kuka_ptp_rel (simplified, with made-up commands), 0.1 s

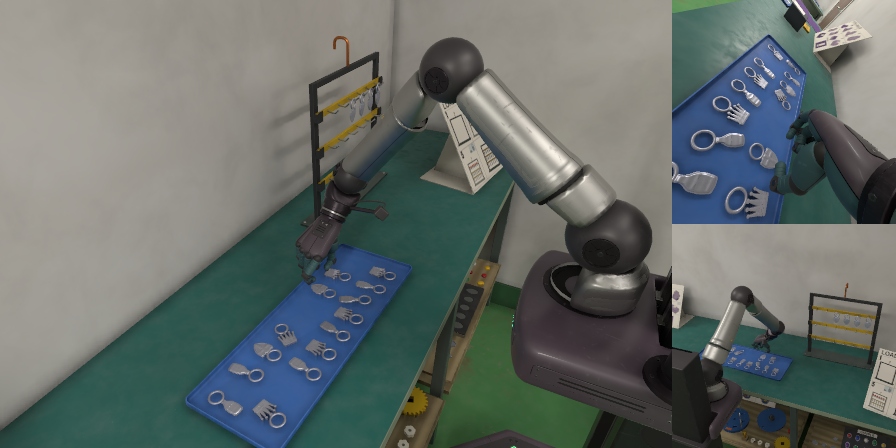R joints 7 53 -9 87 -121 -56 41, 574 6 829, 11 1 -99, 12 99 2, 23, tips 16 20 106, 16 74 108, 6 43 74, -10 40 66, -21 39 59. Torso joints 674. Base. Camera 148 719 1496, 40 -74 -54, -89 -46 -1

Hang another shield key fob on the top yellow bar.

PTP_REL {A1 0.02, A2 0.25, A3 0.00, A4 -0.05, A5 0.15, A6 0.08, A7 -0.21}
GRIP(23.0)
